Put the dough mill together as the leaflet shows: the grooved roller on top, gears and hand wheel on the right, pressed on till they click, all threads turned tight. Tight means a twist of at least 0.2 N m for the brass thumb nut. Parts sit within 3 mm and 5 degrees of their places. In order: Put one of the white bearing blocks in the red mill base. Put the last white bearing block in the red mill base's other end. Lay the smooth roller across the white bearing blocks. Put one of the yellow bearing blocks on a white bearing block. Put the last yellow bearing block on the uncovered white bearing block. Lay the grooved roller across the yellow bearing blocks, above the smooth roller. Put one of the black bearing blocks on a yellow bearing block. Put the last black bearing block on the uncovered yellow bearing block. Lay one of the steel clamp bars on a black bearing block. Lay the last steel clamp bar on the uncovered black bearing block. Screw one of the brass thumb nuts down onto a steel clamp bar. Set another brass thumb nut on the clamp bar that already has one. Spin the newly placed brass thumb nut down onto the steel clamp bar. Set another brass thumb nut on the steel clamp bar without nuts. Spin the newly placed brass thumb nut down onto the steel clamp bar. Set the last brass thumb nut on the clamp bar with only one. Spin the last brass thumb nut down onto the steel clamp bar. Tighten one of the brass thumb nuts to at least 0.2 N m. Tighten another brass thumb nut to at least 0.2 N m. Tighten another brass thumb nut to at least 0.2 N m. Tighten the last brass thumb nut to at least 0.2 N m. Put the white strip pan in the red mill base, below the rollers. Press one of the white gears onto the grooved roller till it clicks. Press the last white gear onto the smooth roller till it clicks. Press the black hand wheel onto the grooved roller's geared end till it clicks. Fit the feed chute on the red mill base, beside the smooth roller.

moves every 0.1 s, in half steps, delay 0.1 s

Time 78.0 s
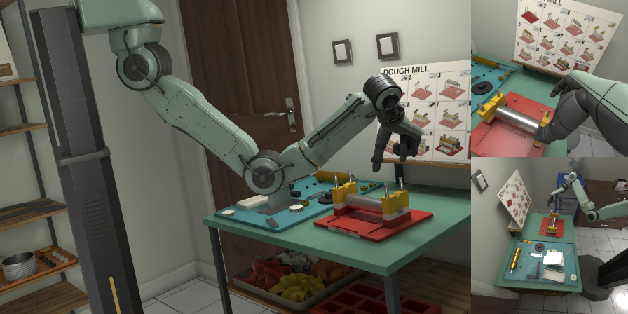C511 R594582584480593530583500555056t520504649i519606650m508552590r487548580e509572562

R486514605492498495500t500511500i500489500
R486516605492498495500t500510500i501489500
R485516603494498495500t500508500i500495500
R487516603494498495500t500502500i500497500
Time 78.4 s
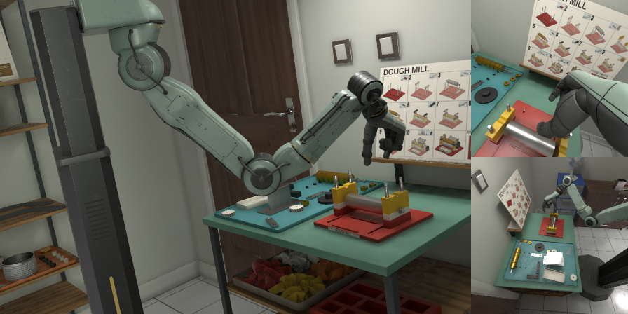C511 R590585610483596524582501557035t520519649i520592650m508552590r487548580e505577576

R487516603494498495500t500502500
R487514603495498493500t500503500i501494500m500500499r500500499
R485516603495498493500t499500500i500499500m499500500r500500501
R485516603494500495500t500502500i500498500r500500501
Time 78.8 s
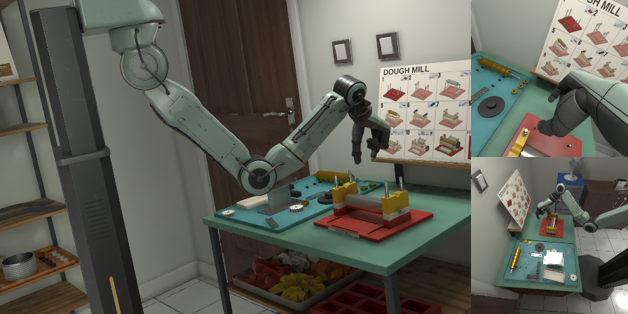C511 R587588632486597519582501558031t519521649i520589650m508552589r487548579e501579587

R487516603494500495500t500500499i499502500r500500501
R487516603493498493500t500501500
R486514605493498493500i500502500r500500499
R486514605495498493500i500501500
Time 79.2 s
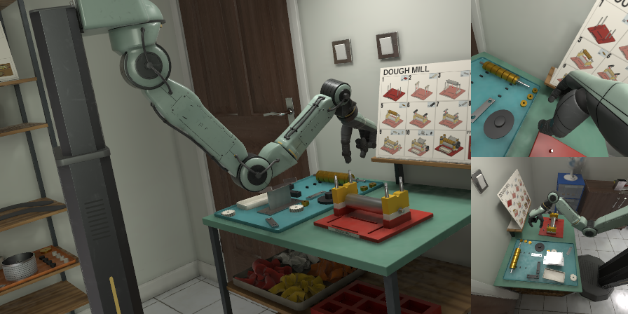C511 R584592655489599513581501559031t519521649i519591650m507552590r487548580e499578598

R485516603495498493500
R485516601495500493500
R487514601495500493500t500499500
R487514603495498493500
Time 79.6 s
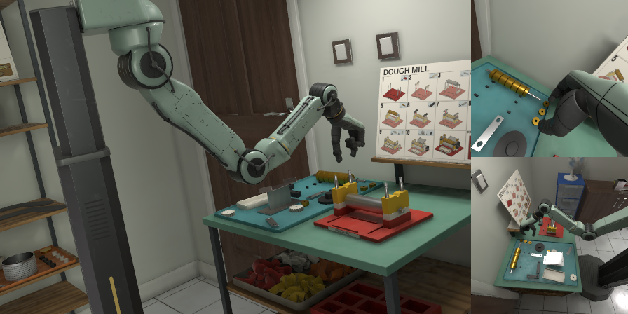C511 R581595677493599508581500559031t519522649i520591650m507552590r487548579e497575610

R487516603494498495500
R487516603495500493500
R487518603495500493500
R485524599495498493500
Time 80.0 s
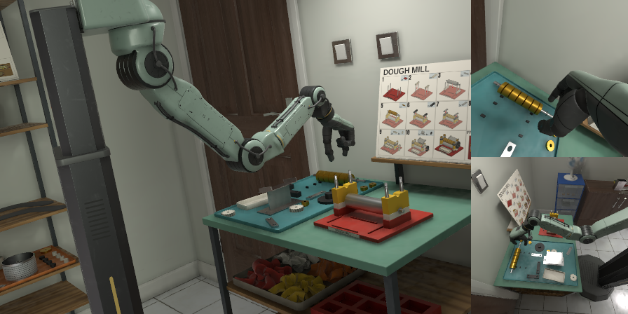C511 R578599700497600503580501560032t519521649i520591650m507552590r487548579e497569623

R489542583497498494500
R493560562498500496500
R496560534
R499548512500500498500
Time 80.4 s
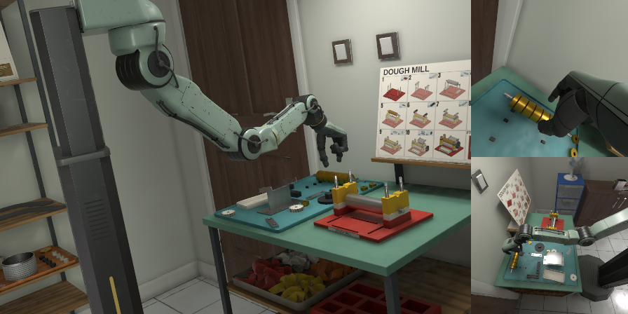C511 R576610714499600500580501561032t519521649i520591650m507552590r487548579e496564631

R500526500
hold
R502500498
hold
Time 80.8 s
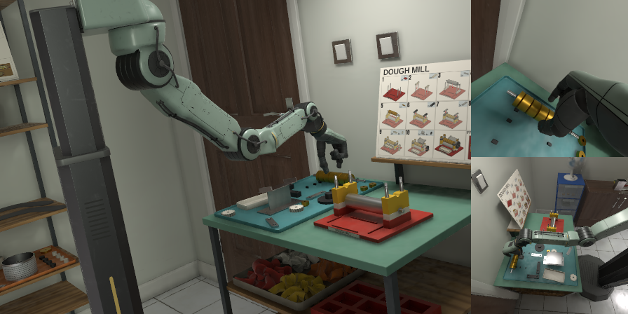C511 R576614715500600500579500561032t519521649i520591650m507552590r487548579e496564631

hold
hold
R500520498
R502542498
R502552498
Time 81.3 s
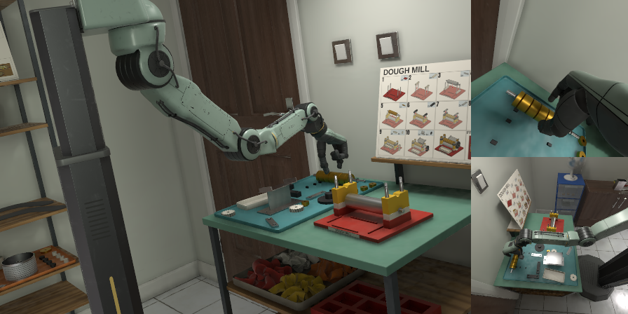C511 R576615715500600500579500561032t519521649i520591650m507552590r487548579e496564630

R502544498t500502500i500499500
R502524500
R504506502t501509499i501492499m501500498r500500499
Rt500502500i500498500m501500500r500500501
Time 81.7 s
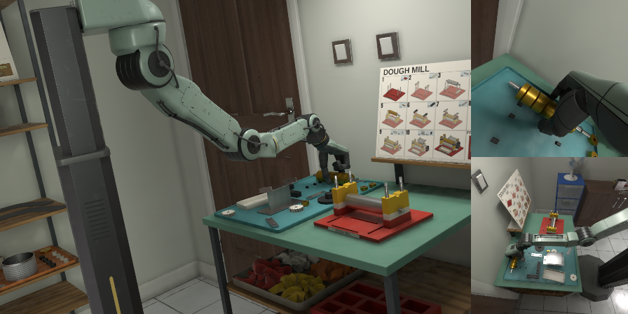C511 R577624714500600500579500561030t519522649i520590650m507552589r487548579e496564631

Rt500506499i500494499m500500499r500500499
Rt501512498i501489498m500500497r500500497
Rt501520496i502481496
Rm500500496r500500496
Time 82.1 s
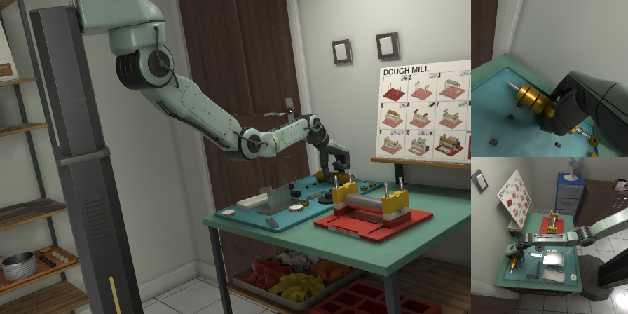C511 R577624715500600500579500561023t520527648i520585649m508552588r487548578e496564631

Rt501519495i502482496m500500496r500500497
Rm500500496r500500497
Rm500500496r500500497
Rm500500496r500501497
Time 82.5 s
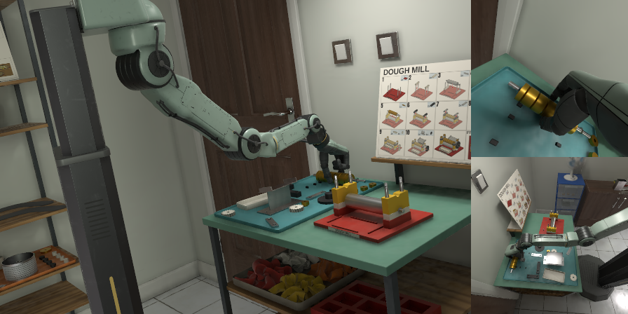C511 R577624715500600500579500561021t520528648i520584649m508552582r487548573e496564631

hold
Rm500501497r500501497
R502498500
hold
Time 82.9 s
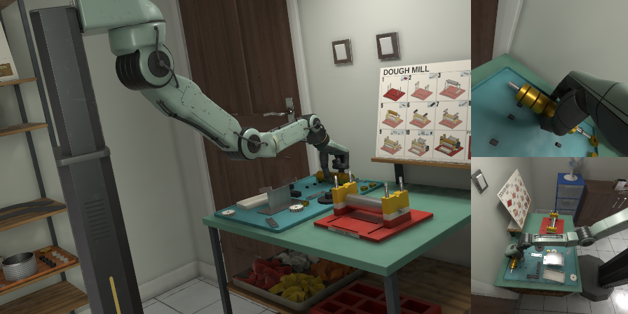C511 R577624715500600500579500561021t520528648i520584649m508553578r487550570e496564631

Rm500501499r500501498
hold
hold
R500474496
R501448490
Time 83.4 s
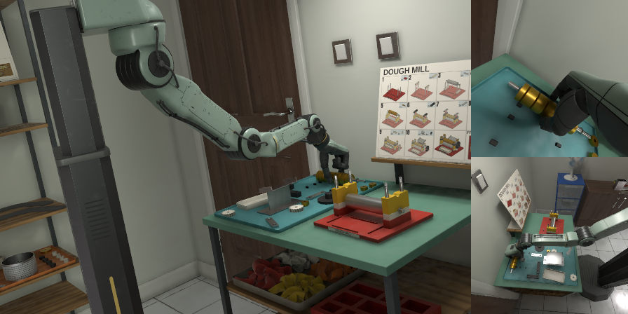C511 R577624714500600500579500561022t520528648i520584649m508554576r487551567e496564630

R501428470
R500422444
R501436418500502500500
R503454402
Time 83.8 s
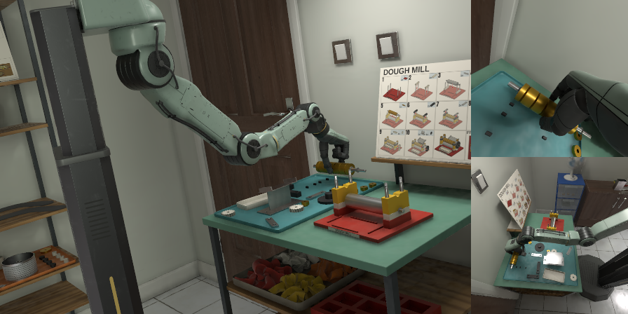C511 R577612708500600501580499561022t520528648i520584649m508554576r487551567e495568626

R501466398
R504466396498502502500
R504468396
R502468396
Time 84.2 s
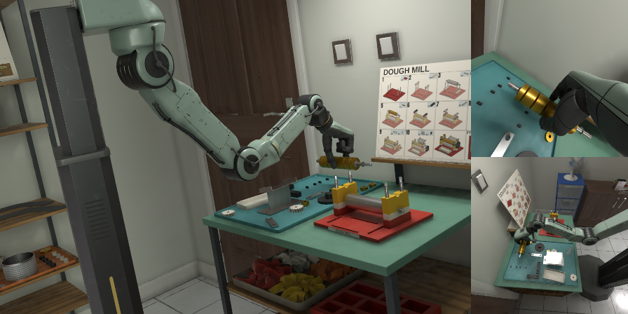C511 R578602683501600501581499559022t520528648i520584649m508554576r487551567e492578612

R502466396500502502500
R504466396
R504468396498502502500
R504468396
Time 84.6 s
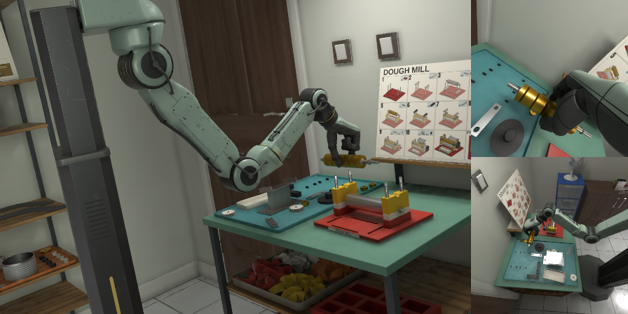C511 R579596661501600501581499558022t520528648i520584649m508554576r487551567e491582601

R502468394
R502466394500502502500
R502468396
R504468396498502502500
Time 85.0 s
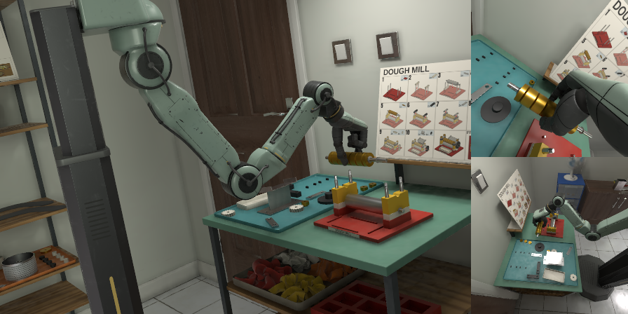C511 R580590638501600501582499557022t520528648i520584649m508554576r487551567e492583592

R504468396
R504468396
R502480396500502500500
R501500400
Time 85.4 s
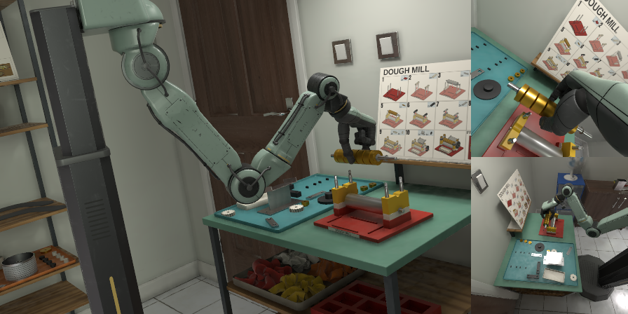C511 R581584615501600501583499556022t520528648i520584649m508554576r487551567e494583583

R500538424498502502500
R501566452
R500568478
R500550496
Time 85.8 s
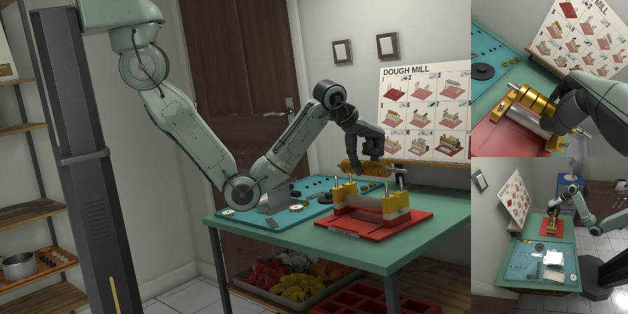C511 R581594600500600500584500555022t519528648i520584649m508554576r487551567e488587577

R498524500
R498504500
hold
hold
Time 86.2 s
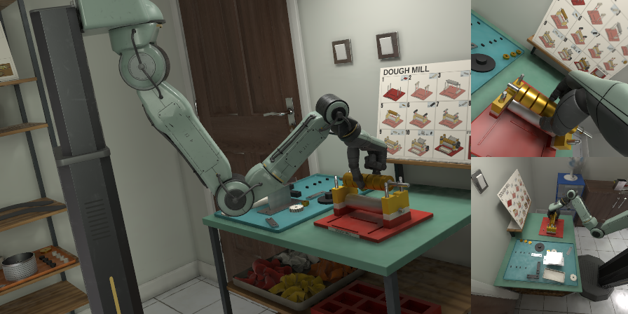C511 R581599600500600500584500555022t519528648i520585649m508554576r487551567e486588577

hold
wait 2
R498508500504502500500
R498518502506502503500
R498520500
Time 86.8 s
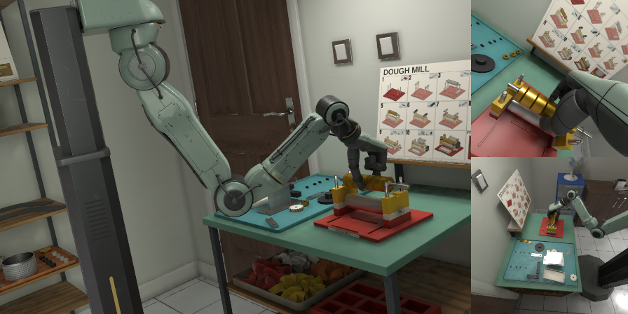C511 R581601600499600502584500554022t519528648i520584649m508554576r487551567e485588577

R500516500
R500516500
R498516500t501514497i502486497r500501500
Rt501505499i501495499
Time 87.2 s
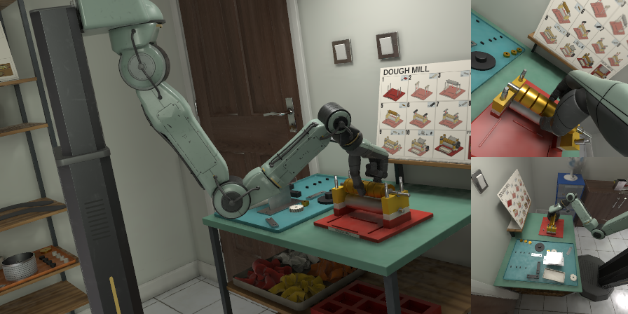C511 R581606601499600503584500554022t519528648i520584649m508554576r487551567e483589577

Rt500499500i500501500r500499500
R500504500r500499500
Rt500499500
Rt500499500i500501500
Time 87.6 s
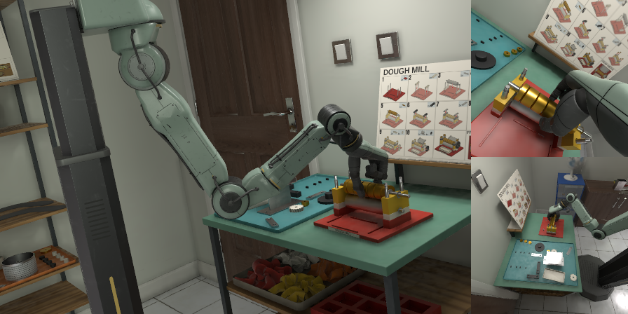C511 R581606601499600503584500554025t519527648i520586650m508554576r487550567e483589577

Rt500497500i500503500
Rt500493500i500507500m500499504r500499504
Rm500500507r500499506
Rt500495500m500500507r500499506
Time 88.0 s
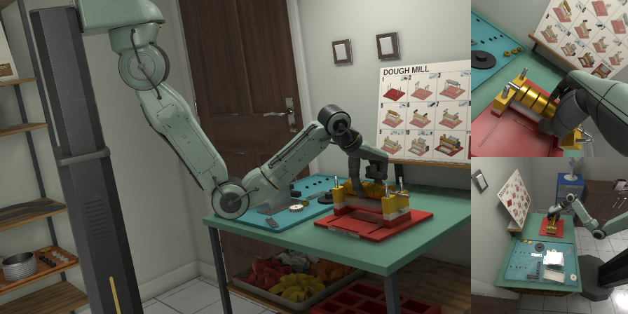C511 R581606601499600502584500554033t519521648i520593650m508553580r487549571e483589577

Rm500500507r500499507
Rm500499506r500499506
Rt501499501m500499505
Rr500500502
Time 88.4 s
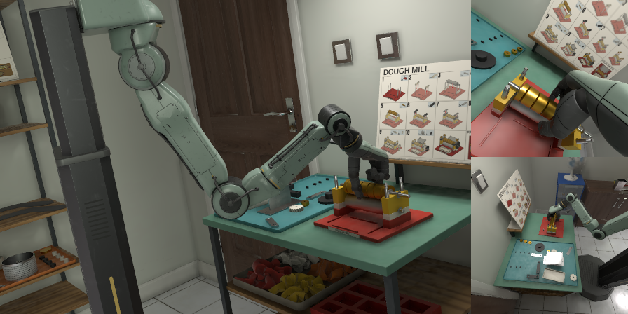C511 R581606601499600502584500554035t519519648i520594650m508553588r487548578e483589577

Rr500500501
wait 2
R500478500
R500452502
R497428506
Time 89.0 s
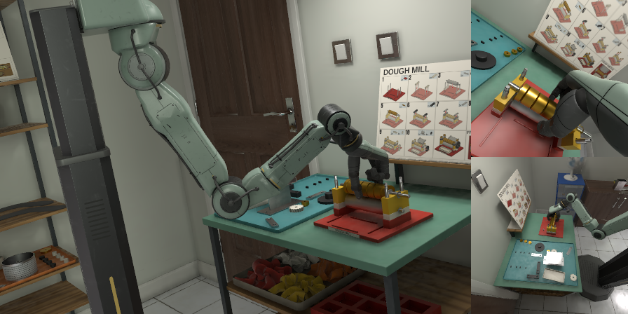C511 R581604601499600503584500554036t520518649i520594650m508553589r487548579e484589577

R492418515t500498500i500502501
R479434542
R468462573500498502500
R460488590t500498500i500501500
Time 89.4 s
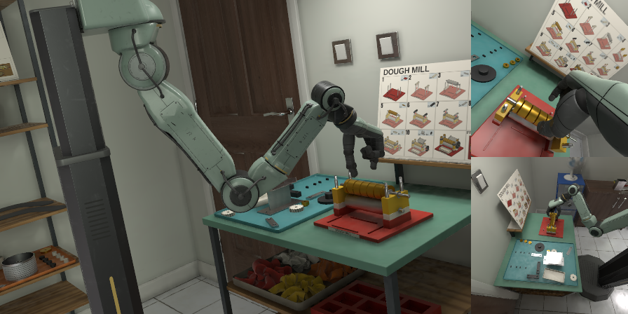C511 R578588607499600503584499554038t520517649i520596650m508553589r487548579e490586581

R457502594500496500500
R455508594t500497500i500503500
R457506594500498500500t500499500i500502500
R457508594500498500500t500497500i500503500
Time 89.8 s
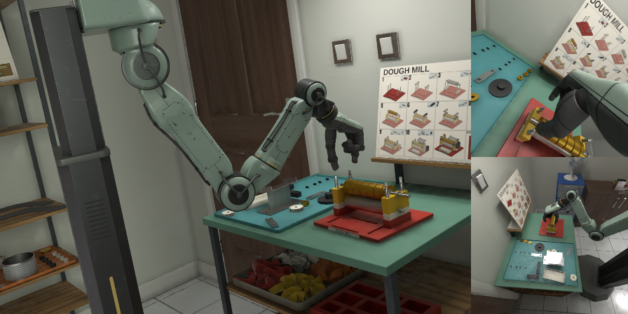C511 R568588628499600502583500556041t520515649i519598650m508553589r487548579e484588589

R457508594500496500500t500498500
R458508592t500496500i500503500
R458506592500498500500t500498500
R458506592500498498500t500496500i500504500
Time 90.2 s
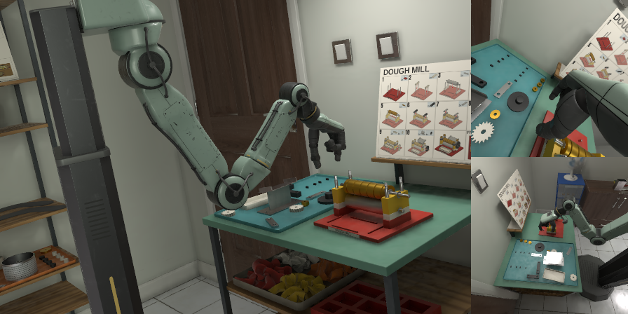C511 R559590648499600501582500557046t520512649i519600650m508553589r487548579e479588597

R457506594500496498500i500502500
R457508594t499496500i500503500
R459508594502498500500i500503500
R460508592502498500500t500497500i500503500
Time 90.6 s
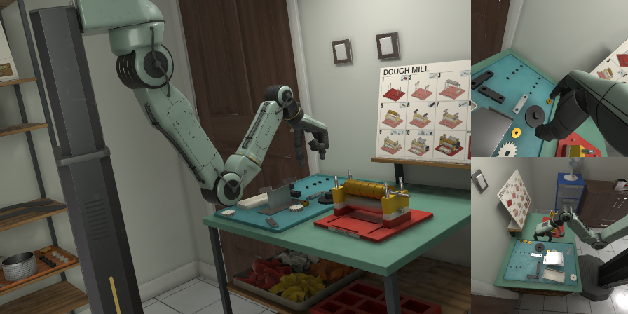C511 R549591669500600501581500559051t519508649i519604650m508553589r487548579e476587605

R458506592500496500500t500497500i500503500
R456506592t500497500i500503500
R457506594t500497500i500503500
R458508592502498498500t500497500i500503500
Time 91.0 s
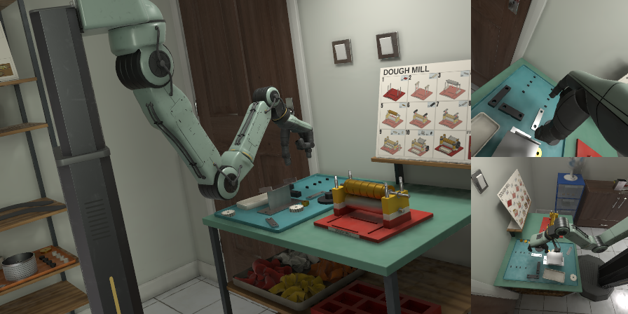C511 R540593689499600500580500560056t519505649i519608650m508553589r487548579e474585615

R458512590502496498500t500497500i500503500
R460528586500496500500
R465546577t500498500
R476568554
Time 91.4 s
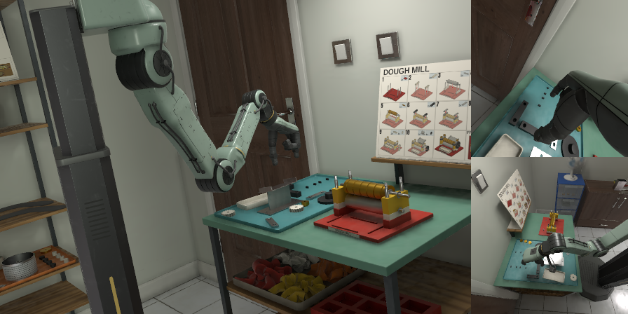C511 R532596707500600500579500562061t519502649i519611650m508553589r487548579e472582621

R487580531
R495570511
R500550502
R500528496
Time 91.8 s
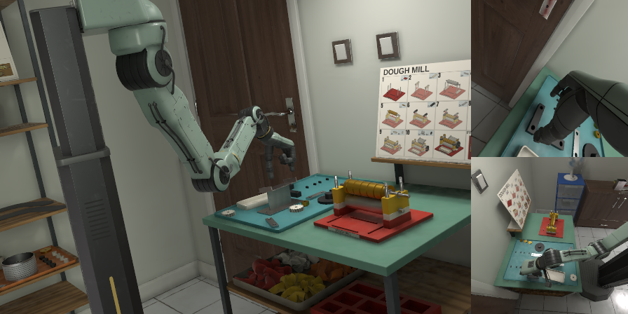C511 R528613715500600500578500562062t519501649i519611650m508553589r487548579e468583621

hold
hold
hold
R502500500
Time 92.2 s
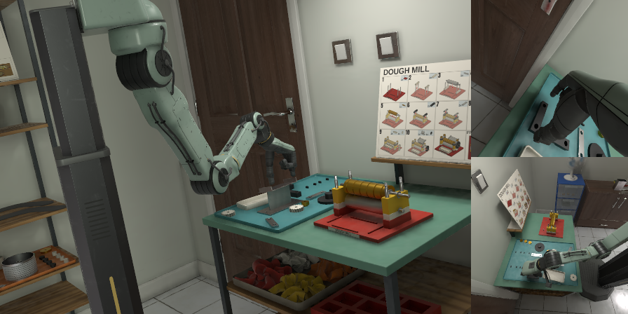C511 R528615715500600500578500562062t519500649i519611650m508553589r487548579e468584621

hold
hold
hold
R500520500500498500500
R502542500
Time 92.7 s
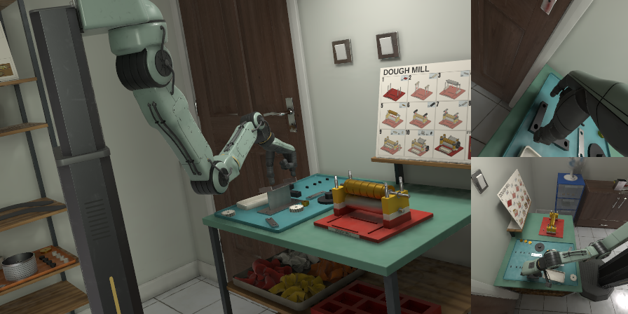C511 R528615715500600500578500562062t519500649i519611650m508553589r487548579e468584621

R502550500
R500544500i500501500
R498526496t500503500i500498500
R496508496
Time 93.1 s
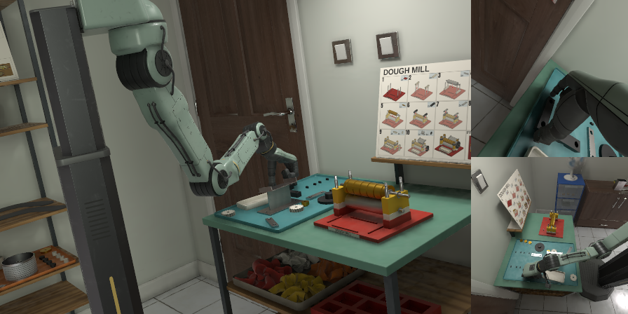C511 R528626715500600500578500563062t519501649i519611650m508553589r487548579e467585619

Rt500499500i500502500
Rt500501500i500500499
Rt500503500i500498500
Rt501511501i501490501m500500497r500501497
Rt500500499i500499500m499500500r500500501
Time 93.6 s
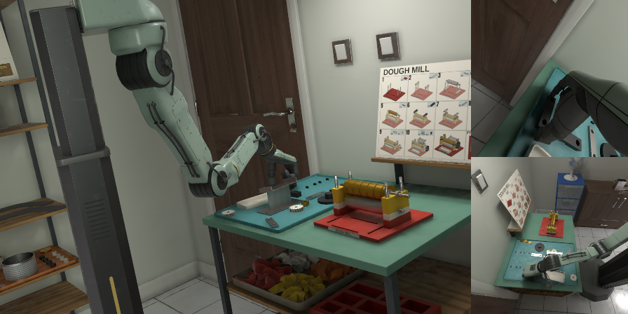C511 R528626715500600500578500563058t519504649i519609650m508553589r487548579e467585618

Rt500497499i500503499m500500501r500500501
Rt500504500i500495500m500500501r500500501
Rt501516500i501484500m500500496r500500496
Rt501523499i502478499
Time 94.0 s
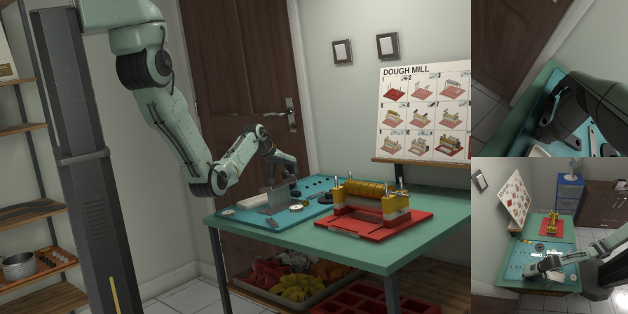C511 R528626715500600500578500563054t520506649i520606650m508553589r487549579e467585618

Rm500500496r500500496
Rt501522499i502479499m500500496r500500497
Ri501479499r500500497
Rm500500496r500501497
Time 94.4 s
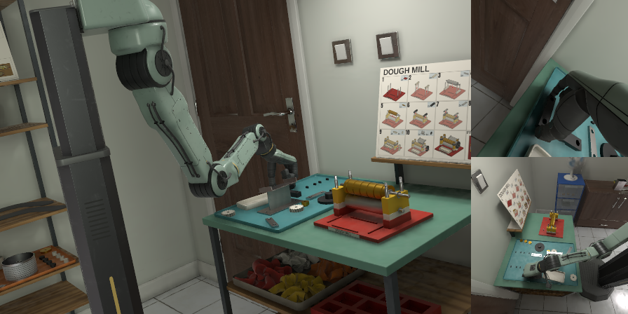C511 R528626715500600500578500563052t520508649i520605650m508553583r487549574e467585618

Rm500500496r500501497
hold
R500496500m500500497r500501497
R500476498
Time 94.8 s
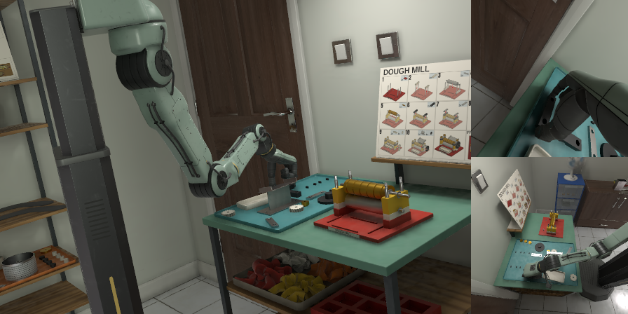C511 R528626715500600500578500563052t520508649i520605650m508553578r487550570e467585618

R500452496m500501498r500501498
R506428487
R513416473r500501499
R526424449
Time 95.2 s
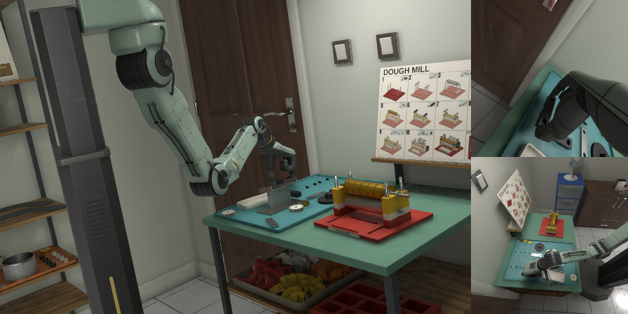C511 R528616714500600501578499563053t520508649i520605650m508554576r487551568e467585619

R536442428498502500500
R542462414
R546476409
R547484405500502502500
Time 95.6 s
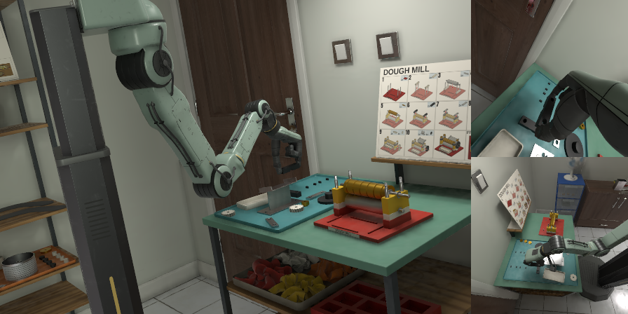C511 R536603699501600501578499562053t520508649i520605650m508554576r487551568e470586615

R547484405
R547482405498502500500
R547484405498502500500
R547484407498502500500
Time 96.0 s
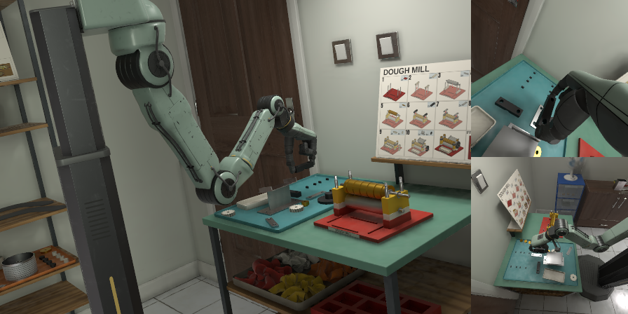C511 R546599679500600501579499561053t520508649i520605650m508554576r487551568e473588605

R547482407
R547482407498504500500
R547484407
R547482407
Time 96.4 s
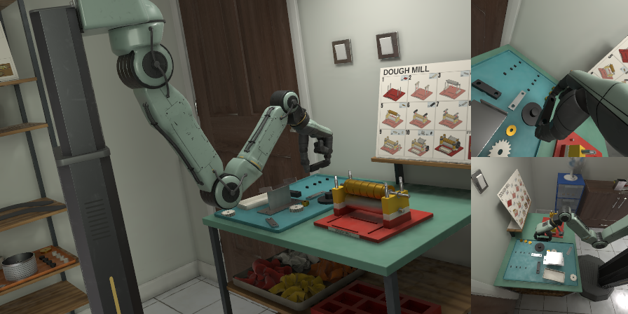C511 R556595658501600500580499560053t520508649i520605650m508554576r487551568e477589598

R547482407500502502500
R547482407
R547482407498502500500
R546482409
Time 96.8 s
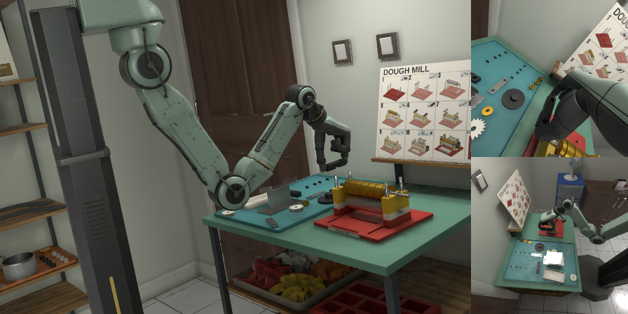C511 R568591635500600501581500559053t520508649i520605650m508554576r487551568e484588590

R546482409500502500500
R547482407500504500500
R547482407
R547484407498502500500
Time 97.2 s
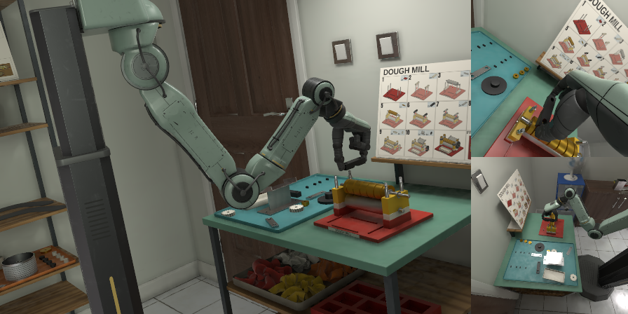C511 R577587617500600501582499557053t520508649i520605650m508554576r487551568e490585584

R547482407498502500500
R546482409
R544484408500502500500
R542496412
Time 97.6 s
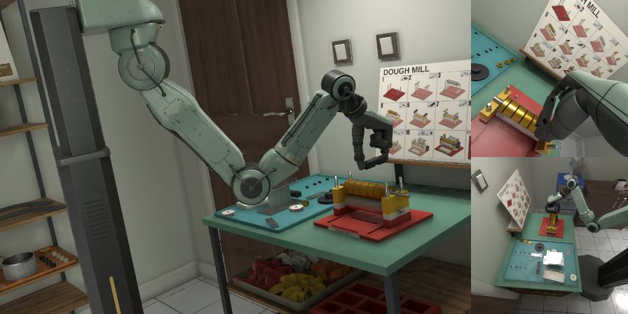C511 R587583596500600500582500557053t520508649i520605650m508554576r487551568e499581575

R539512422498502500500
R526528451
R511536477498502498500
R503526494
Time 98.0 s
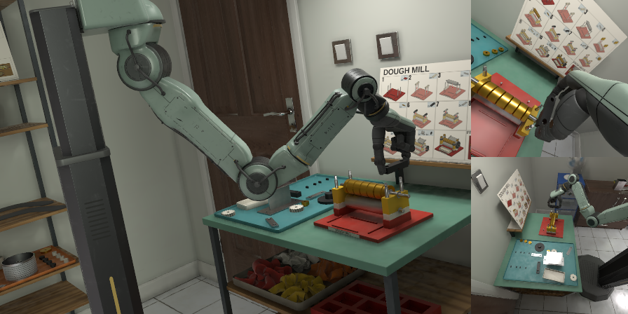C511 R596587579500600500583500556053t520508649i520605650m508554576r487551568e503578568

hold
hold
hold
hold
